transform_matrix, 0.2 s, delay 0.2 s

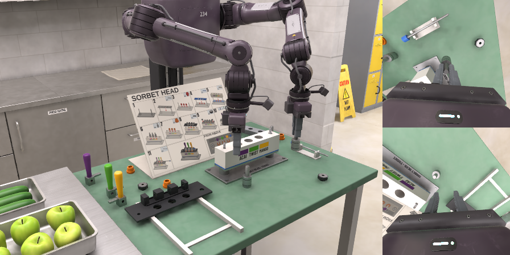R 583 -173 151, 0 0 -100, 71 -70 0, 36. L 572 114 126, 0 0 -100, 86 -50 0, 13. Base. Camera 1336 -859 604, -77 53 -36, 57 82 -2
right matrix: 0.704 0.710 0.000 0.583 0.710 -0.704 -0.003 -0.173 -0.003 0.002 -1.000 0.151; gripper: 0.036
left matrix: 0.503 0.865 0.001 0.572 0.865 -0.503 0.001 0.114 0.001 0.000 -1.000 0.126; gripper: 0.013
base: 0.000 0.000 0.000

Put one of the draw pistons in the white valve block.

right matrix: 0.704 0.710 0.000 0.583 0.710 -0.704 -0.003 -0.174 -0.002 0.002 -1.000 0.150
left matrix: 0.502 0.865 -0.001 0.538 0.865 -0.502 0.001 0.045 0.000 -0.001 -1.000 0.174; gripper: 0.000
